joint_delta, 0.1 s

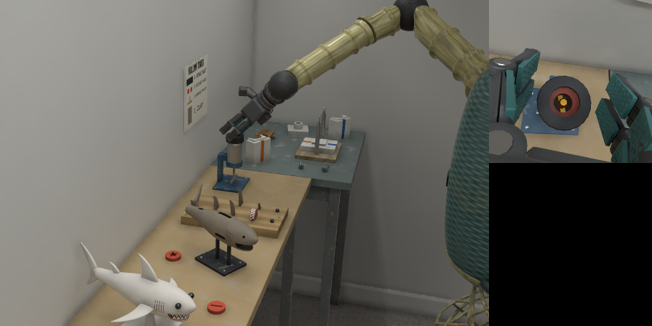R joints 123 42 45 108 57 46 84, 880 -230 190, 70 -1 -72, -2 -100 0, 72. Torso joints 653. Camera 117 1463 808, 36 -86 -37, -92 -40 3

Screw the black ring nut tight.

R503494497494526500482500
